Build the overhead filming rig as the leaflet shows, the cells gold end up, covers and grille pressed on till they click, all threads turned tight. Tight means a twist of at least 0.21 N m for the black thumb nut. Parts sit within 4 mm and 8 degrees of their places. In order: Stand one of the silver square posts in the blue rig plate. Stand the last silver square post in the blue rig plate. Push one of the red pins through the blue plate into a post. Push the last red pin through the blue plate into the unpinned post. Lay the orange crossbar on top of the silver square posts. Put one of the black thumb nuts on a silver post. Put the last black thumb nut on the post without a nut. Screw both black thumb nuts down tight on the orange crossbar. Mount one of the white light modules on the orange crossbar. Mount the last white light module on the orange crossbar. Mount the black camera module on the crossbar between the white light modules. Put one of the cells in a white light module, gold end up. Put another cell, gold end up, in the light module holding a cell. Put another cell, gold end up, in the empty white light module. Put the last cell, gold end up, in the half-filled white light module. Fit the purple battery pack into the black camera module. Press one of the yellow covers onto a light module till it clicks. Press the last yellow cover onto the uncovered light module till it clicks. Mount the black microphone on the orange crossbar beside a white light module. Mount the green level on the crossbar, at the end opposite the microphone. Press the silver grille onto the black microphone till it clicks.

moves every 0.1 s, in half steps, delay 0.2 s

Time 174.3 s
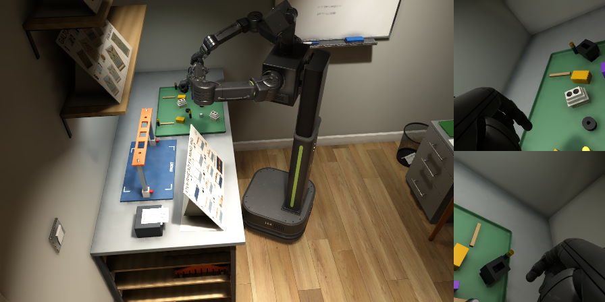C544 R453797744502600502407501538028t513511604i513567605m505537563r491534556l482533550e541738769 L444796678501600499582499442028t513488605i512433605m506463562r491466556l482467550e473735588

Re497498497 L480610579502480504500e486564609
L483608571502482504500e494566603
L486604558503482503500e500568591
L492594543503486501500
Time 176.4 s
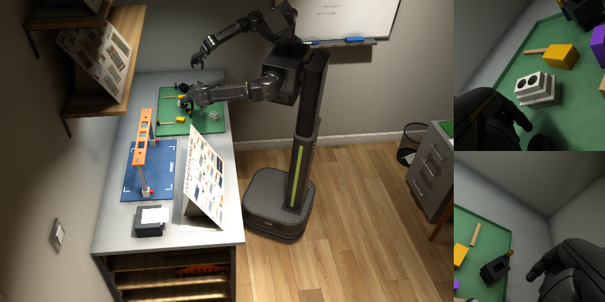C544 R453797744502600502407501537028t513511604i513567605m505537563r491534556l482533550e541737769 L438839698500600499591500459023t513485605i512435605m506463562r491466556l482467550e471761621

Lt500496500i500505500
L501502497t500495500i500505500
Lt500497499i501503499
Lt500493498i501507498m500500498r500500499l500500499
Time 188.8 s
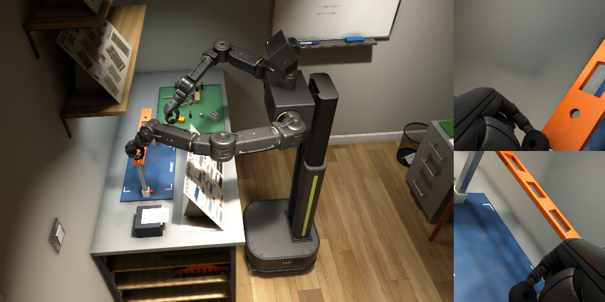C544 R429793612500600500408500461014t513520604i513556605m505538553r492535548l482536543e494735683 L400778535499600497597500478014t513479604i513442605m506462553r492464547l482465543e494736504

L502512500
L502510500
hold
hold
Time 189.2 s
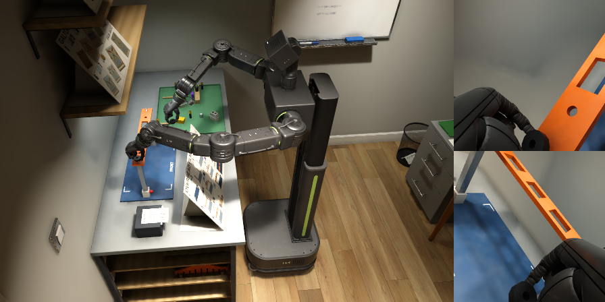C544 R429793612500600500408500461014t513520604i513556605m505538553r492535548l482536543e494735683 L400780534499600497597500478014t513479604i513442605m506462553r492464547l482465543e494737504

R502494502 Lt502491498
R499474514500502500500 Lt501496499i500505499
R492450527500506500500 L504500500500502500500t499500500i500499500
R469424540500508500500 Lt500501500
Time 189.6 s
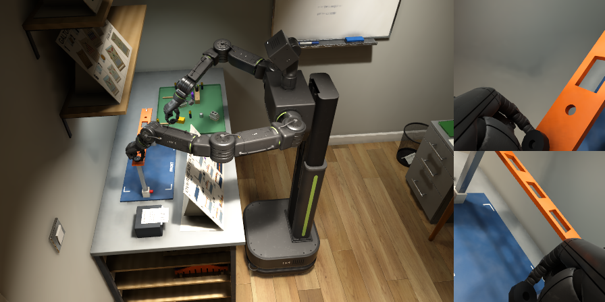C544 R429792613500600500408500461014t513520604i513556605m505538553r492535548l482536543e494735683 L400781535499600497597500478014t514479604i513442605m506462553r492464547l482465543e494737504

R445408544500508500500 L504500500500500500500t500501500i500498500
R417406544500508500500 L504498498500498500500t500502500i500498500
R397414541500508500500 L502494498t500503500i500497500
R385436532e463486433 L502480498t500505500i500496500m500501504r500502502l500500501
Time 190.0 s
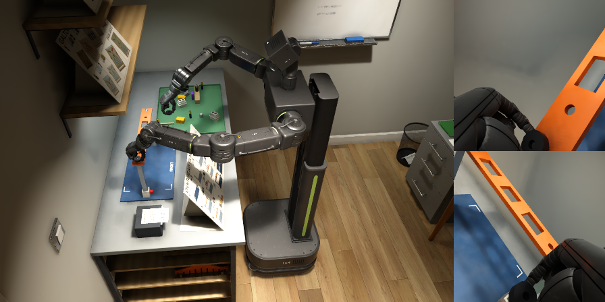C544 R423781619500600500406500465014t513520604i513556605m505538553r492535548l482536543e495732684 L400781535499600497597500477017t513481604i513440605m506462553r492464547l482465543e494738504

R384460524500506502500 L504464500m500500505r500502505l501502504
R395488514 L504448500i500498500m500500505r500501504l500501503e499474512
R413512508502504504500 L506440502m500500505r500500503l501502503
R446528502 L504442500i500499500l501501502
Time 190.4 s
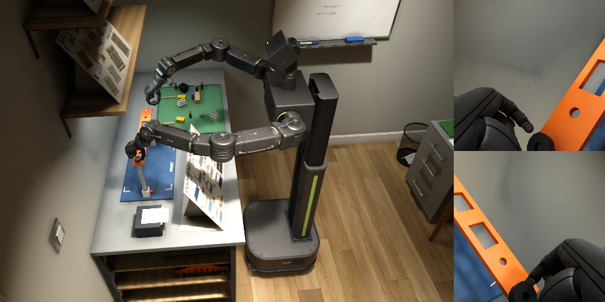C544 R405772624501600500405501468014t513520604i513556605m505538553r492535548l482536543e490730675 L400778534499600497598500478024t513485604i513436605m506463557r492466550l482466545e494737504

R472536502 L504450502m499501503r500500502l501501502
R492528501 L504466500
R500516500 Lm500500501r500500502l500500501
Ll500500501
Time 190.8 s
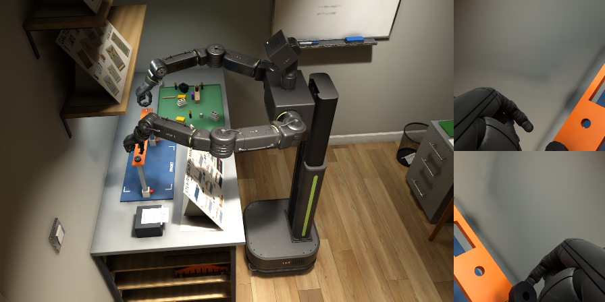C544 R396775624500600500405500469014t513520604i513556605m505538553r492535548l482536543e485733666 L400770535499600497598500478024t513486604i513435605m505464562r492466553l483468548e494732505

Lr500500502
Ll500500501
hold
Ll500499501
hold
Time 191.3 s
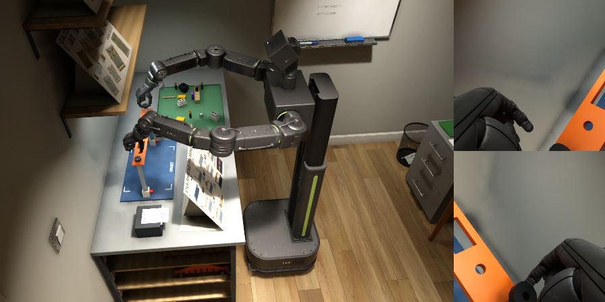C544 R395777624500600500405500469014t513520604i513556605m505538553r492535548l482536543e485734666 L400768535499600497598500478024t513486604i513435605m505463562r492466555l482468550e494731506

L506498500
hold
L506498498
hold
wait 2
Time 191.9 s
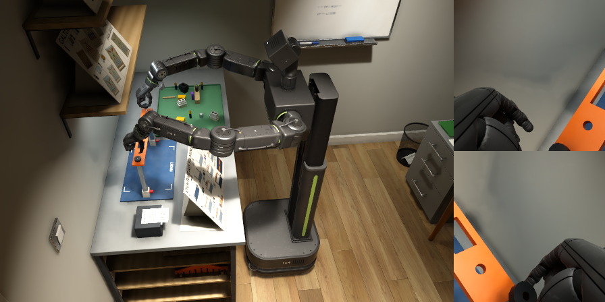C544 R395777624500600500405500469014t513520604i513556605m505538553r492535548l482536543e485734666 L400768535499600497598500478024t513486604i513435605m505463562r492466555l482467550e494731505

hold
R504500500498500498500
R504504500496500498500
R504506500
R504508500
R504508500
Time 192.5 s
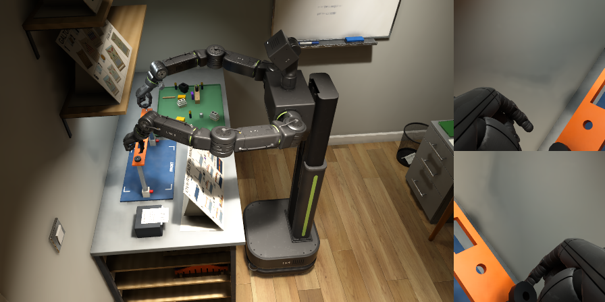C544 R395777624500600500405500469014t513520604i513556605m505538553r492535548l482536543e485734666 L400768534499600497598500478024t513486604i513435605m505463562r492466555l482467550e494731505

R504508500
R504510500
R504512500
R504514498
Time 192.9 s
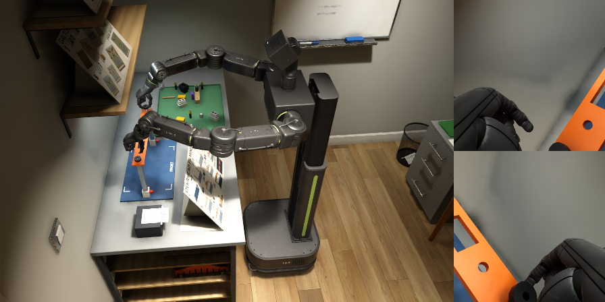C544 R395779624501600499405500469014t513520604i513556605m505538553r492535548l482536543e485735666 L400768534499600497598500478024t513486604i513435605m505463562r492466555l482467550e494731505

R504512498
hold
hold
hold
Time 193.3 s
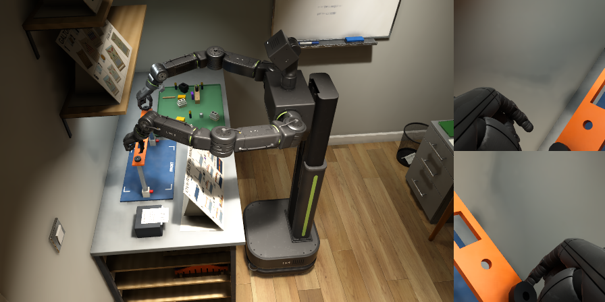C544 R395781624501600499405500469014t513520604i513556605m505538553r492535548l482536543e485736666 L400768534499600497598500478024t513486604i513435605m505463562r492466555l482467550e494731505

hold
L504498500500498500500t500501500
L504500500500484500500i500499500
L504502500502468500500
L502502500502450500500
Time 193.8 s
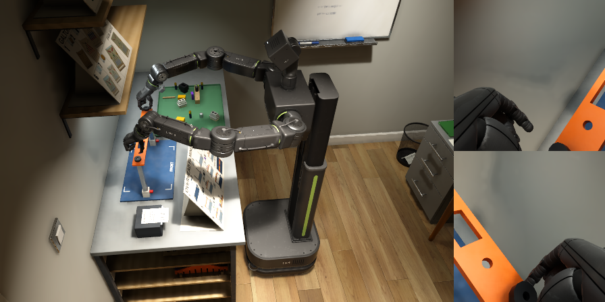C544 R395781624501600499405500469014t512520604i513556605m505538553r492535548l482536543e485737666 L400768534499600497598500478025t513486604i513435605m505463562r492466555l482467550e494731505

L502504500502436500500
L502504500502426502500e491478539
L502504500500422502500
L502502500500420502500
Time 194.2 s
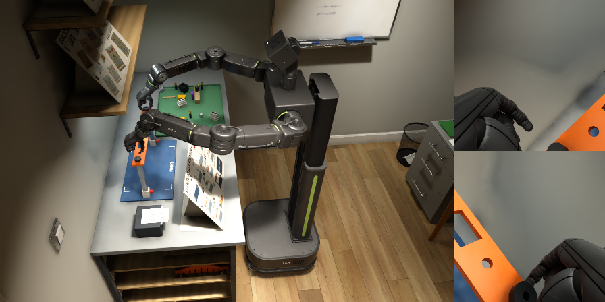C544 R396781624501600499405500469014t512520604i513556605m505538553r492535548l482536543e485737666 L400769534500600499600500505026t513487604i513434605m505463562r492466555l482467550e494729506

L502502500500420502500
L504504500502424500500
L504506500502430500500
L504508500500440500500
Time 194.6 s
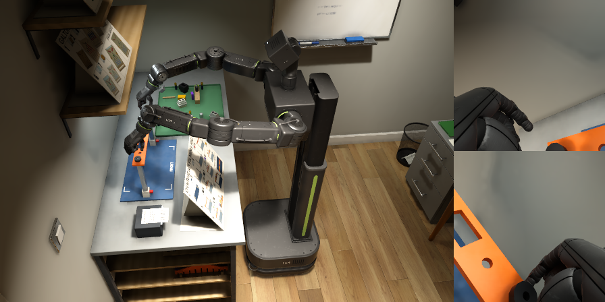C544 R396781624501600499405500469014t512520604i513556605m505538553r492535548l482536543e485737666 L400770535500600499588500547026t513487604i513434605m505463562r492466555l482467550e492727514

L504512500500452500500
L504518500500468500500
L506524500
L506520498
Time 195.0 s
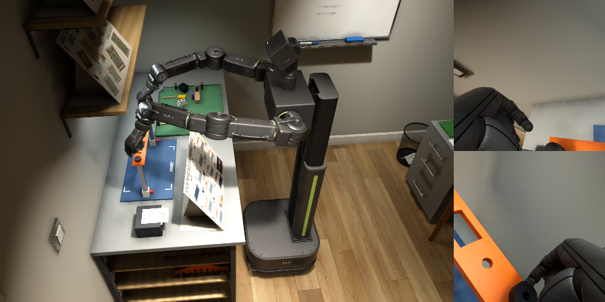C544 R395781624501600499405500469014t512520604i513556605m505538553r492535548l482536543e485737666 L400771535500600500569500573026t513487604i513434605m505463562r492466555l482467550e489729525

hold
hold
hold
hold
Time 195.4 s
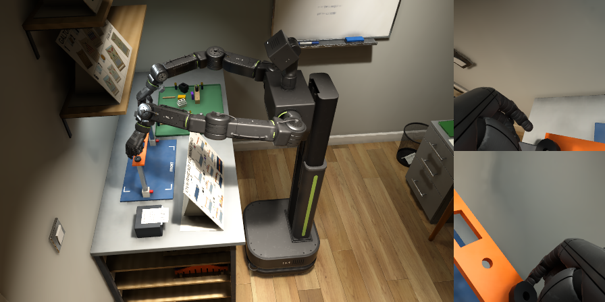C544 R395781624501600499405500469014t512520604i513556605m505538553r492535548l482536543e485737666 L400774535500600500565500576026t513487604i513434605m505463562r492466555l482467550e489731528

R504496500t501509498i501492498r500501499 L504512498
R502496500502498500500t500503500i500497500r500501500 L506526498
R502494498t500499500i500501500r500499500 L506536496498500502500
R502496498502490500500t500499500i500501500r500499500 L506536496
R504496498502464500500t500498500i500502500 L506524496
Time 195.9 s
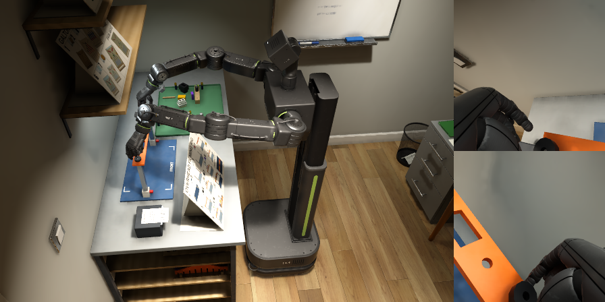C544 R396781625501600499405500469015t512520604i512556605m505538553r492536547l482536543e485737666 L400776535500600500565499576026t513487604i513434605m505463562r492466555l482467550e488732527

R504498500502432500500t500498500i500502500
R504498500500410500500t500496500i500505500m500500501r500500501l500499501
R502500500498404502500t500503500i500498500m500499510r500499508l501497507 Lt500498500i500502500
R504500498498426502500t501506499i501494499m500499509 L504500498t500495500i500505500
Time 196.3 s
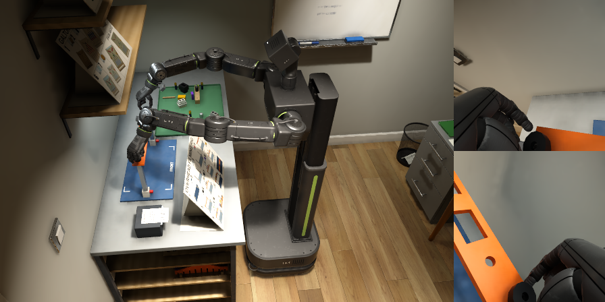C544 R395781624501600500411501455018t512517604i512559605m505538553r492535547l482536543e484738665 L400780535500600499565501576026t513487604i513434605m505463562r492466555l482467550e488734526

R506502496t501515497i502485496m500500505r500500504l501499503 L504500498502502500500
R508500497500484502500t500501500i500499500m500500502r500500502l500500502 L504500498500504500500t500496500i500505500
R508498499500502500500t500508499i501492499m499500500r499500500l500501500 L506498498500508500500t500496500i500504500
R506498500502534500500t501516496i503484496m500500498r500500498l500501499 L506498500500536500500i500504500e507488464
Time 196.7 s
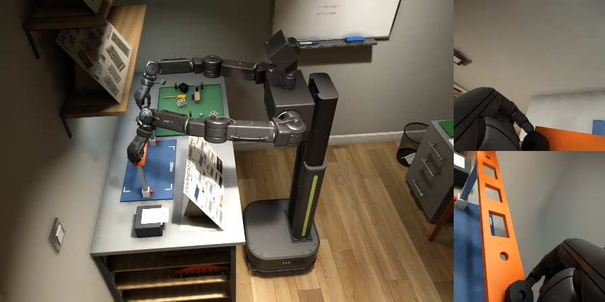C544 R395781625501600500438500422014t513520604i513556605m506537561r492534554l482533549e481742655 L400781535500600500565501576020t513483604i513438605m505463562r492466555l482467550e488734526

R506500500502570500500t501521494i503479493e519480566 L504498498500570500500i500502500
R506500498502602500500t502517495i502484494m500500497r500500498l501500498 L504500496500602500500t500491498i501510498m500500498r500500499l500500499
R510500497500624502500t502515497i501486496m500500497r500500498l500500498 L506498496502626500500t501482495i502517495m500500497r500500497l500500498
R508500495498638502500t502512497i502490497r500500498 L506498498502638500500t501479493i503520493
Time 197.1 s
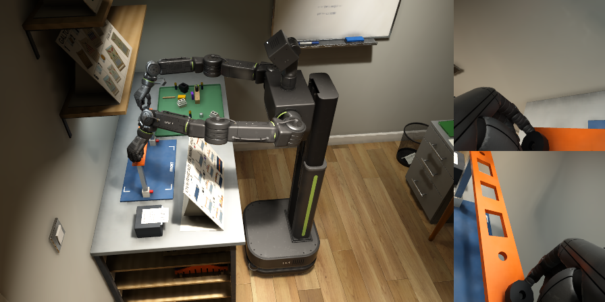C544 R395781625501600501428501431013t512521604i513555605m505537560r492534553l482534548e482741660 L400781535500600499576501565015t513480604i513442605m505463562r492466555l482467550e489732520

R506500496498646504500t502510498i501492498m500500497r500500498l500500498e493450457 L504496498502646500500t500481494m500500497r500500498l501500498
R502498498500638504500t503507499i501494499r500500498 L502496496502638502500t500482495i503519494r500500498l501500498
R500498498502618504500t504506499i501495499r500501498l500501498 L500496496502620504500t500483496i502517495m500500497r500500498
R500498500502598504500t504505499i501495499l500501499 L500496498502598504500t501485496i502515496r500500498l500500498
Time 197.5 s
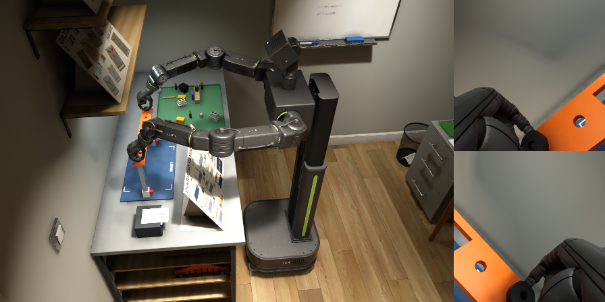C544 R396781625502600500400502494013t511520604i513556605m505537556r492534551l482534546e484733664 L401781535502600499600498499012t514478604i513443605m506463559r492466553l482467548e493734506

R502498500502586502500t503504499i500496499m500500501r500501501l500500501 L500496498502584502500t500489497i502511497m500500497r500500498l500500498
R504498500502568502500t501502500i500498500r500500501l500500501 L504496500502566502500t500494499i501506499m500500499r500500499l500500499
Rt499501500i500501500m500500499r500499500 L508498503t499500500i500501500m500500501r500500501l500500501
R506498500500518500500t499500500m500500499l500500499 Lt499501500i500499500m500500502
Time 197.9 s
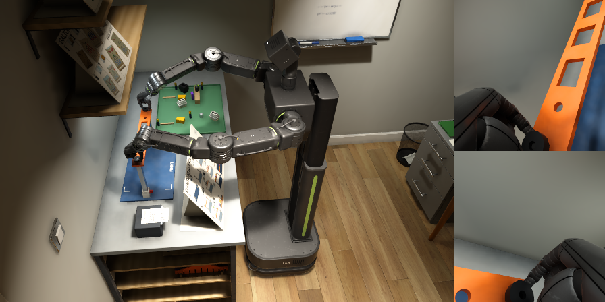C544 R395781624500600500414500551014t512519604i513556605m505537555r492535549l482534545e482731652 L400781534500600499582499443013t514478604i512443605m506463556r492466550l482467546e491741509

Rt500499500i500501500 L512498503500504500500t499501500
R506498500500484498500t500498500i500502500 L508498501500484500500t499502500i500499500
R504500500500456500500t500497500i500503500e507492537 L508498501500454500500t500502500i500498500
R504500500500430500500t501496500i500505500m500500503r500500502l501499502 L508500501500430500500t499505500i500495500m500500502r500500502l500500501e528482424
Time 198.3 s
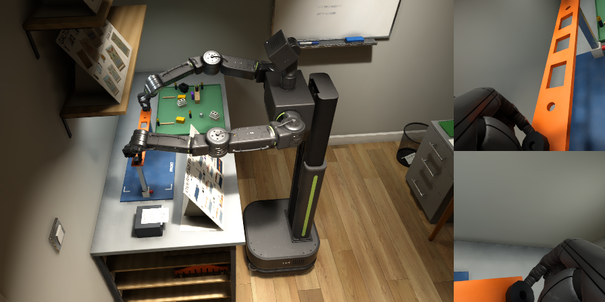C544 R395781624500600500424500565016t511519604i513558605m505537555r492534549l482534545e481732647 L400781534499600500571500430016t514481605i512441605m506463557r492466551l482467546e489742516

R504500500500408500500t501497500m500500505r500500503l500499503 L510500503500410500500i500496500m500500504
R506498500498388500500m500500505r500499503 L510500505502388500500m500500504l500500501
R504498502498370500500m500500504r500500502l500500502 L506500504502370502500t500501500r500500502l500500501
R504498504498358500500m500500503r500500502 L502498504502358502500m500500502l500500501
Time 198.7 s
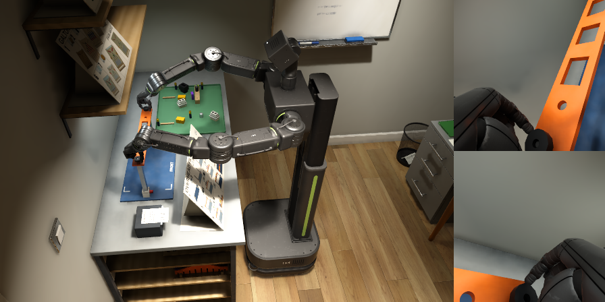C544 R395781624501600500408500540022t512515604i513563606m505536557r492534551l482533546e482730655 L400781534500600499589499455022t513485605i512437605m506463559r492466552l482467547e493739505

R502496506498358502500l500500501 L500498502500358504500l500500501e478468585
R500496504498368504500r500500502l500500501 L500496500500368504500r499500501l500500502
R498496502496380504500l500500501 L502494498498378504500
R502498498496406502500t501505500i500494500l501500502 L504496498498404502500t500494500i501506500
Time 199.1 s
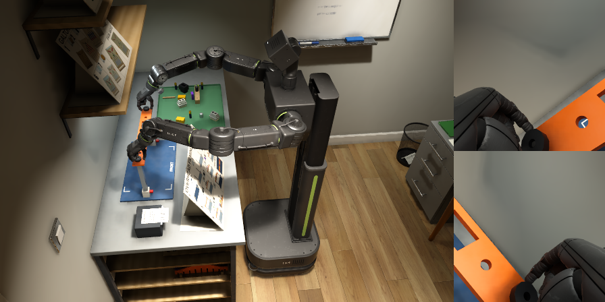C544 R396781624502600501405503469023t512514604i513564606m505536562r492534554l482533548e484736665 L400781535501600500597499525023t513486605i512436605m506464562r492466554l482467548e492732509

R506502496496440502500
R508502497498472502500t501505500i500494500 Lt500494500i500506500
R508500497500492502500t500501500i500498500 L508498499500492500500t500496499i500504499
R508498499502520500500t500507499i501492498l500500499 L506498500500520500500t501488497i501511497m500500498r500500499l501500499
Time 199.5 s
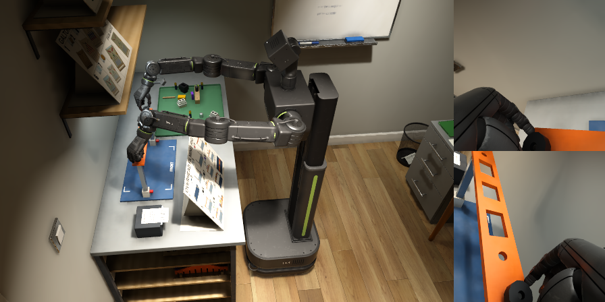C544 R395781625501600500436501423018t513518604i513560606m505536562r492534555l482533550e481742656 L400781534500600500569500573017t513482605i513441606m506464562r491466555l482467550e489733524

R506498498502558500500t501515496i502484495m500500498r500500498l500500498e516484557 L506498500500556500500t501481494i502518494m500500497r500500497l501500498e512486441
R506498498500590500500t501517496i502483495m500500497 L504498498500590500500i502517495
R508498497500618502500t502516495r500500497l500500498 L506498498500618500500t501483495m500500497l501500498
R510498497498632502500t503516496m500500497l501500498 L508498499502634500500t501485496i503516496r500500498l500500498
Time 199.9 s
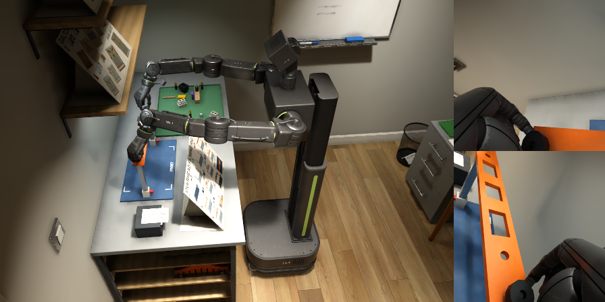C544 R395781625501600501431501427013t512520604i513556605m505536562r492534555l482533549e482742659 L400781535500600500573500568013t513479604i512443605m506463561r491466554l482467549e489732522

R506498494498642502500t504512497i502490497r500500498e498444468 L506496498502644500500t500487497i502515496m500500497r500500498
R502498496498644504500t505509498i501493498m500500497r500500498l500500498 L502496496502644502500t500488497i502513496r500500498l500500498
R500496496500628504500t506507499i501495499r500500498l500500498 L500496498502628504500t501491498i502511497m500500497r500500498
R500496498502606504500t506505499i500497499m500500498l500500498 L500496498504606504500t502492498i502508498r500499498l500499498
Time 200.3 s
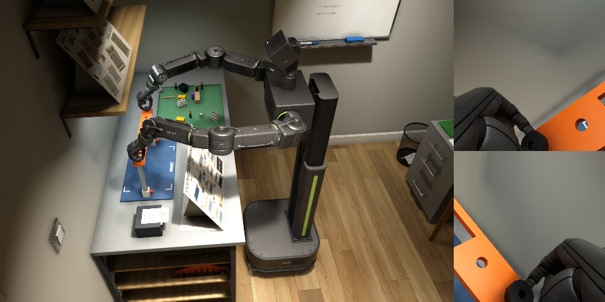C544 R396781625502600500401502486011t509521604i513554605m506536558r492533552l483533547e485734665 L401781535501600499600499507013t512478604i512443605m506463557r491467551l482467546e493733506

R502496498502590502500t505504500i500498500m500501499r499501499l500501499 L502496500502590502500t501493499i501506499m500500498
R504496498502576500500t503502500i500498500 L504498502502576502500t501495499i501504499
R506498498502552500500t499501500i500499500m500500501r500500501l500500501 L508498503500552502500t500498500i500501500m500500501r500501501l500501501
Rt499499500i501500500r501499501 L510500503500526502500t499500500i500500499
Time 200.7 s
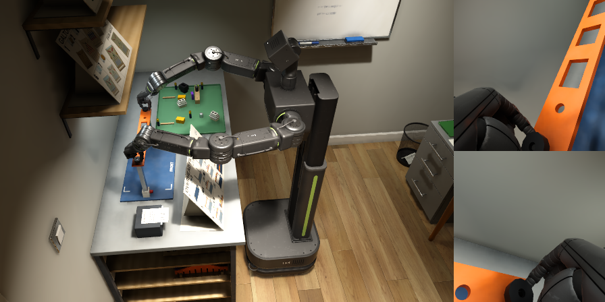C544 R395781624500600499412501547013t512521604i512556605m506537555r492534550l482533545e482730653 L400781534500600499585499447014t513480605i513443605m506463554r492466549l482466544e492741507

R506498500502508500500t499499500i500501500 Lt499501500i500499500
R506498500500494500500t500498500i500501500 L508498501498492500500t499501500i500498500
R504498500500466500500t500497500i500502500e504494526 L506498500498466500500t499502499i500498500
R504498500500440500500t501494500i500505500m500500501r500500501l500500501 L506498500500440500500t499504499i500496500m500500501r500500501l501500501e523486432
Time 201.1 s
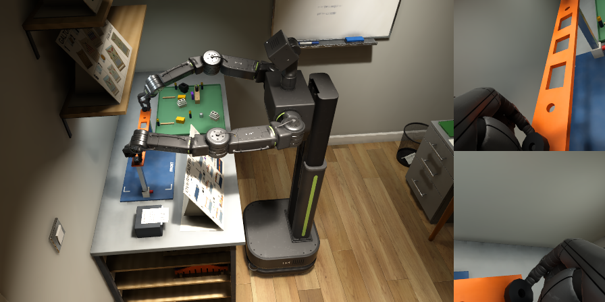C544 R395781624500600500425500566014t510520604i513557606m506537556r492533550l482533546e481731646 L400781534499600500571500430017t513482605i512442605m506463555r492467550l482467545e489742516

R504498502500418500500t502496500i500505500m500500503r499500503l500499502 L508498501502418500500t500503500i500496500m500500504r500500502l501500503
R506498500500396498500i500504500m500500505l500499503 L510498503502396500500m500500505
R506498502498376498500r499501503l500500503 L510500505502378500500m499500505r500500502l500500503e508444497
R504500502498362500500t501500500r500501502 L506500504502362502500r500500502
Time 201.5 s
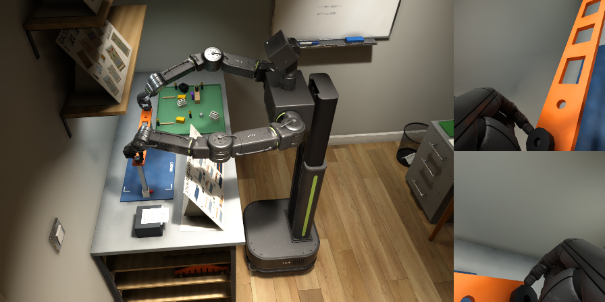C544 R395781624500600500410500545021t511515604i513562606m506537557r492533552l482533547e482729653 L400781534500600499587499450022t512485604i512438605m506463557r492467551l482467546e492740507

R502500504496356502500m500500501 L502500502500356504500
R500498504496364504500r500500501 L500498500500362504500m500500501r500500502l500500501
R500496504496374504500m500500501 L500496498498374504500
R502498502496392502500t500503500i500496500 L502496498498392502500t500496500i500503500r500499502
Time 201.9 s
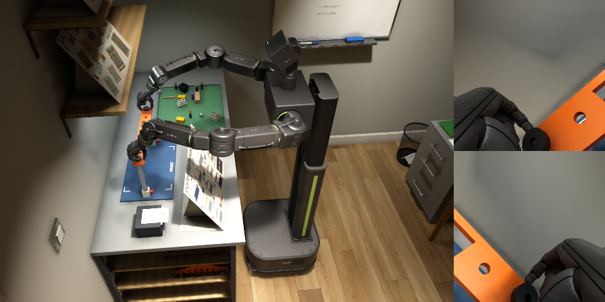C544 R396781624502600501403503476023t512515604i513563606m506537561r492534555l482533550e484734665 L401781535501600500598499517023t512485605i513437605m505464562r492467554l482467549e493732508

R504500498496426502500t500505500i500494500 L504496498498426502500t500494500i500504500r500499501
R508502495i500494500 L506498500500462500500i500504500
R508500495500488502500t500504500 Lt500496500i500504500
R508498497502508502500i500496499 L508498501500508500500t500496499
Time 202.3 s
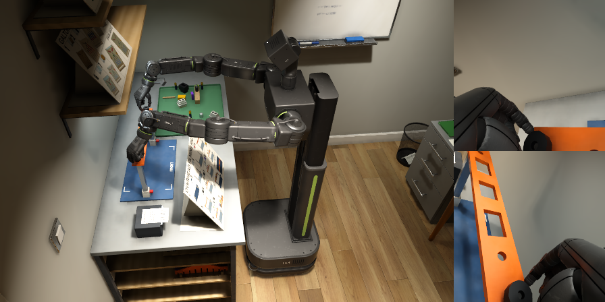C544 R395781625501600500434501424019t512517604i513560606m506537562r492534555l482533550e481741657 L400781534500600500570500571019t512483605i513439605m505464562r492466556l482467550e489732523

R506498500502542500500t501510498i501489497m500500498r500500499l500500499e513488547 L508500501500542500500t501489497i501510498m500500499r500500498l500500499e509484459
R506498500502576500500t501511498i501489497m500500497r500500497l501500498 L506500498500576500500t502482495i502518495m500500497l501500498
R508498499500608500500t501508498i501493498 L506498496500606500500t502480494i503522493r500500497
R510498497498628502500t502509498i501492498m500500497r500500498l501500498 L506498496500628500500t502479493m500500497l501500498
